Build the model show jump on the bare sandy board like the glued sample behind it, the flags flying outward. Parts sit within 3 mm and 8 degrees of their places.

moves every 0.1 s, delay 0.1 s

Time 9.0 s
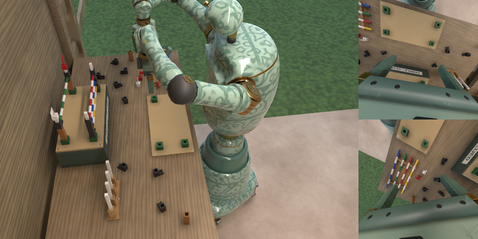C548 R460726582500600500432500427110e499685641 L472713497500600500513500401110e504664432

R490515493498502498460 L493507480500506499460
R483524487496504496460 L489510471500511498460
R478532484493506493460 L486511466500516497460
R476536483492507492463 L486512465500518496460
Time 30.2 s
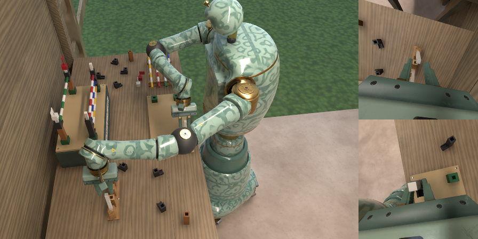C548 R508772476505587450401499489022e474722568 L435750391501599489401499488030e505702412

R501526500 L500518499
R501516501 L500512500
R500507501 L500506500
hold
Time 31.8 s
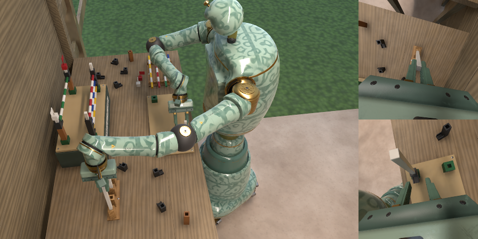C548 R501772491504586450401499490038e472722586 L435737392500599489400499490011e505697412

R472496547500501500500 L511478528500513499500
R471497547 L514491534501517499500
R471499547501501500500 L514498534501518499500
R472500547501501500500 L514499533501518500500
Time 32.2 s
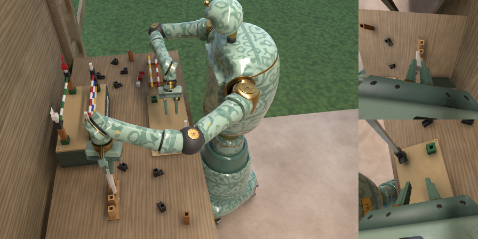C548 R489770511503586450400499491038e476718610 L441731405498599489401499513011e511697406

R471500548 L513500533501519500500
R472499548500501500500 L513500532501519499500
R472500547500502500500 L513500532500519499500
R471500546 L513500533500518499500
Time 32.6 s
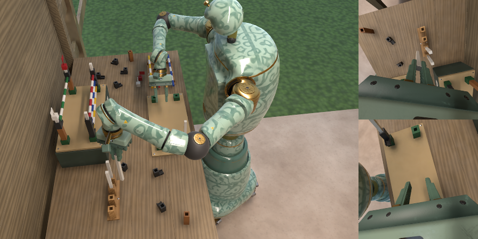C548 R478770530503586450400499493038e484715627 L445731417495599490407499537011e514697403

R471500547501501500500 L513501533501518499500
R471500547501501500500 L512501532501519500500
R472500547501501500500 L512500532501519500500
R472500547500501500500 L513500533501519499500
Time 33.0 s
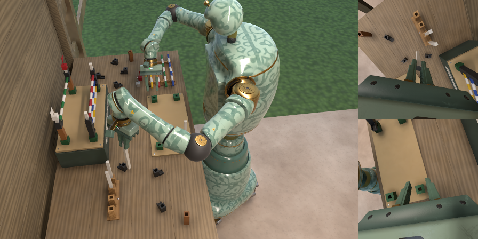C548 R466770551502587450400499494038e496712641 L451731431493599491421499561011e516698402

R472500547500501500500 L513500533500519499500
R472500547501501500500 L512500532500518500500
R471500547501501500500 L513500532501518500500
R471500547 L513500531501518500500
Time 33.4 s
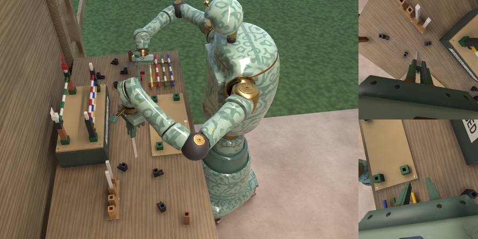C548 R452770575502587451400500496038e505710648 L457731446491599494444499583011e514699404

R472501546500501501500 L512499531500518500500
R472502547500502501500 L512499532500519500500
R472504548e496497498 L513499533500519500500
R472505546501501500500 L513500532500518499500
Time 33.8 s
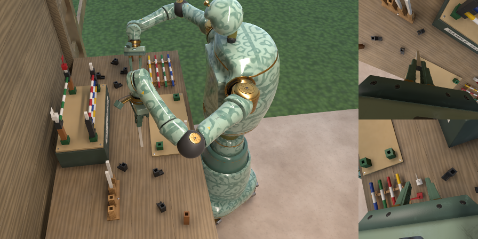C548 R440772596501587450400500498038e506709649 L463731460489599497469500595011e510699407

R472507545 L512500531500518499500
R473510544501501500500 L512500531501518500500
R474514542 L513500532501518500500
R477517536501501501500 L513500532500518500500
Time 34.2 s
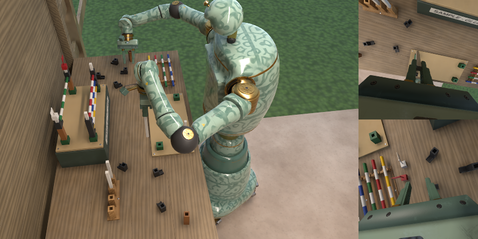C548 R430775613501587450400501499038e501710646 L467731472489599499492500600011e506700411

R484519523 L513500532500519500500
R492517509 L513501531501519500500
R497511501 L513501531501518500500
L513501531500518500500
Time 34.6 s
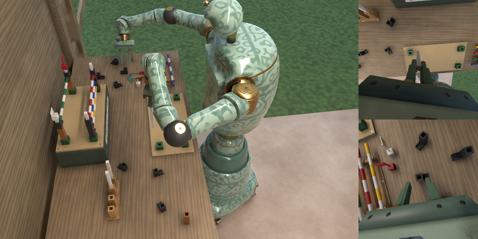C548 R424782622500587451400500500038e493715638 L473732486489599503521500598011e500701418

R500500500 L513502532500518500500
L513502531500518500500
L513503531500518500500e487509525
L513503532501519500500e488507526
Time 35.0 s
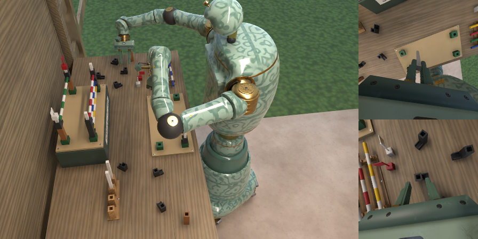C548 R424782622500587451400500500038e493715638 L479733501490599505550500587011e493703431

L513504532501519500500e490502525
L513504531500518500500e490504527
L514504531500518500500e491508528
L513505531501518500500
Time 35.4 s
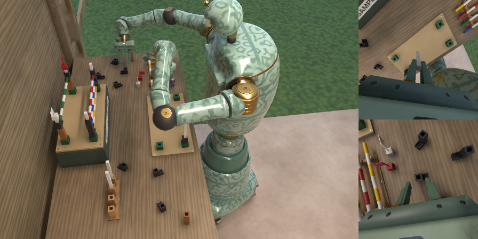C548 R424782622500587451400500500038e493715638 L484734514492599507570500572011e489704440

L513505531501518500500
L514506530500518500500
L513506530500518500500
L513506531500518500500
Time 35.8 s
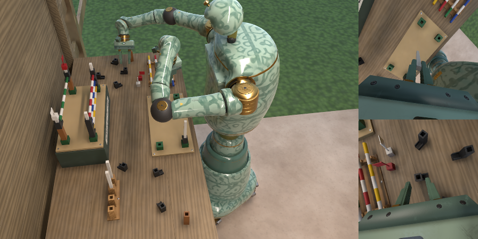C548 R424782622500587451400500500038e493715638 L491737529495599509588500547011e486709456

L513506531501519500500e499506530
L514507532501518500500
L514508533501516501500
L515509535500514501500
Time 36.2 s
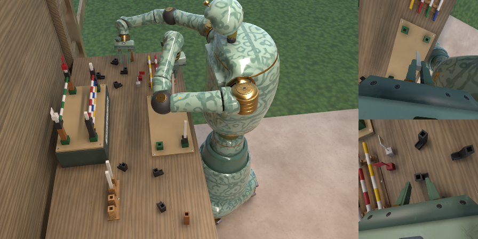C548 R424782622500587451400500500038e493715638 L496740541498599511597500524011e486711467

L511508527500509500500e503503525
L507507517501505500500e502501514
L504503507
hold
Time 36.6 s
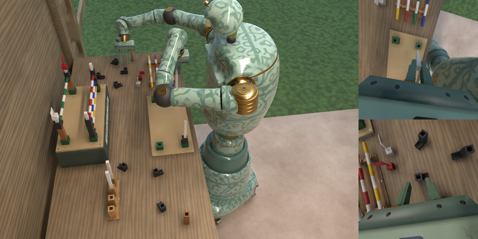C548 R424782622500587451400500500038e493715638 L500743551498599511599500512011e487714479

hold
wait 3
L500500499
hold
hold
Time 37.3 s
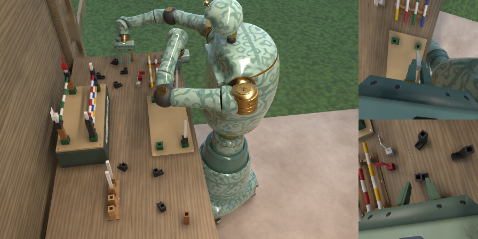C548 R424782622500587451400500500038e493715638 L500744551498599511599500512011e487714478

hold
L499504509
L497508517
L498512515
L499514508
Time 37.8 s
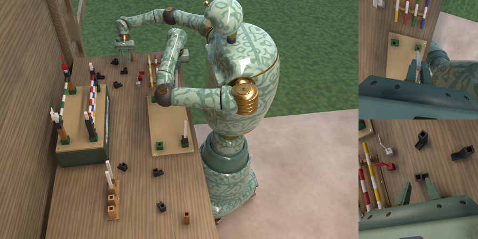C548 R424782622500587451400500500038e493715638 L499745555499599511599500512011e488715482

L501511502500500500500
L501506500
L500504500
L500504500
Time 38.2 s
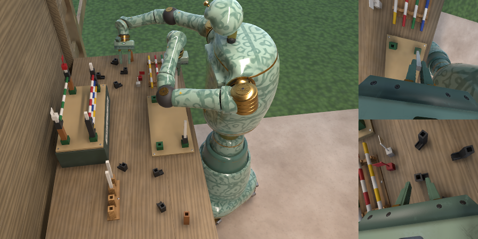C548 R424782622500587451400500500038e493715638 L499750557499599511599500512011e490719483

hold
hold
hold
R501505496 L501505500
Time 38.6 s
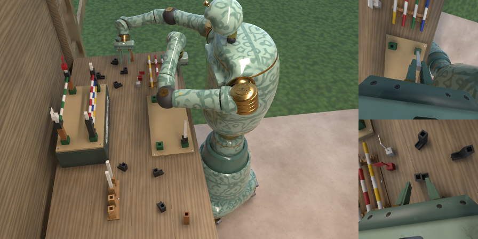C548 R424782622500587451400500500038e493715638 L499751557499599511599500512011e490720483

R500511493 L502511500500500501500
R500516490500500499500 L501512500
R500517488 L500509500
R500515490 L500505500
